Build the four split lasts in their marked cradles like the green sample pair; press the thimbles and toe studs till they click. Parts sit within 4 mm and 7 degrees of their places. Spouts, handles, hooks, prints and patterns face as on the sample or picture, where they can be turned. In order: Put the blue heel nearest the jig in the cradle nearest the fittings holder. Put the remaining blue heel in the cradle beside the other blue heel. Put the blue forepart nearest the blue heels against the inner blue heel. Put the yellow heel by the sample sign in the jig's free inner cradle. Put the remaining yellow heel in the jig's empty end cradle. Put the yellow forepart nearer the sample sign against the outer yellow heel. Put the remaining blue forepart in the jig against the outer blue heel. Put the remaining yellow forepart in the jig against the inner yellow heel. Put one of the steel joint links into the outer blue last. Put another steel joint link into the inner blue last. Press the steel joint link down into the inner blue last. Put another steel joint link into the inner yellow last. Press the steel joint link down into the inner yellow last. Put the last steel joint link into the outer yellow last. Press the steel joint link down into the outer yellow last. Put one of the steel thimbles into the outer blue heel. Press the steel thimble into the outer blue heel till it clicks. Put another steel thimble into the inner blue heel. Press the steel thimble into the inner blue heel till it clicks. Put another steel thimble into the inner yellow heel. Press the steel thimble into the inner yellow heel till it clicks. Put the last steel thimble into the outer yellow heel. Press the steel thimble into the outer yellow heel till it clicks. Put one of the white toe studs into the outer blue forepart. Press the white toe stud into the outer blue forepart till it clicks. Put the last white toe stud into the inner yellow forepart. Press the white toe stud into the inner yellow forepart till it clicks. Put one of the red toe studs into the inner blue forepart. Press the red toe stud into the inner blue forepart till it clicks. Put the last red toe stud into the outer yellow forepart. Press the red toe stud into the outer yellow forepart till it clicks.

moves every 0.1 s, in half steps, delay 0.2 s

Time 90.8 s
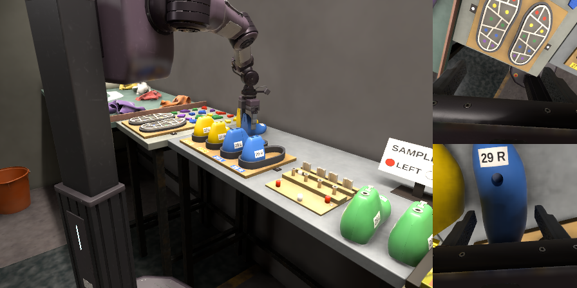C521 R538596567500600500540500408085e520495500 L421525602500600500583500444110e362444556

R500498494
R500498494502500501460
R499498493502500501460
R499498491500500500460
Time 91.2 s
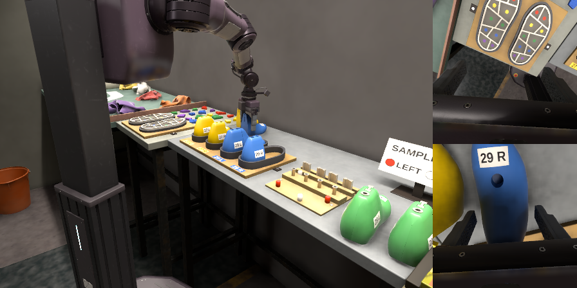C521 R538597567500600500540500408085e519496500 L421525602500600500583500444110e362444556

hold
hold
R499496493500500500460
R499496493500500500490
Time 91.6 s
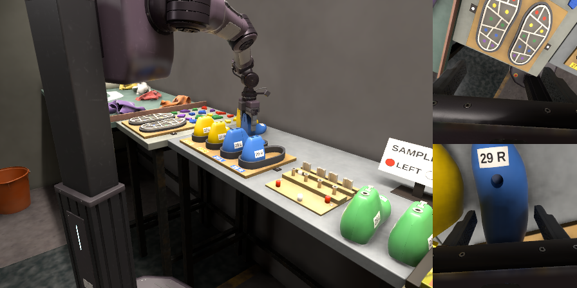C521 R538597567500600500540500408076e520496500 L421525602500600500583500444110e363444556

R499496493500500500490
R499496493500500500490
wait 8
R499496491
hold
hold
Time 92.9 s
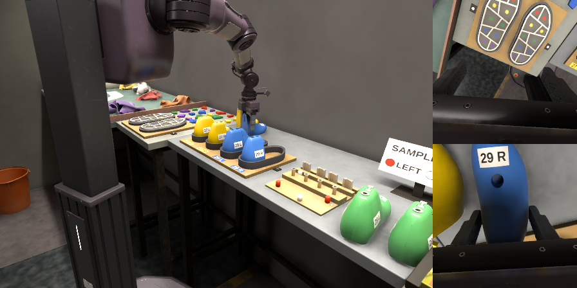C521 R537597567500600500540500408067e520496500 L421525602500600500583500444110e362444556

R498484488
R500470480
R503456458500498500500
R505446432500496500500
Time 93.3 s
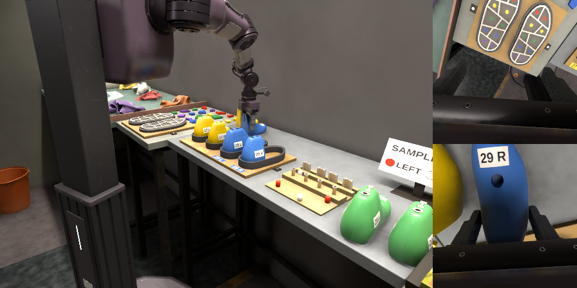C521 R537597567500600500540500408067e521494499 L421525602500600500583500444110e362444556

R506444414502494501500
R504450404502494501500
R504456398500492500500
R504458399498492499500
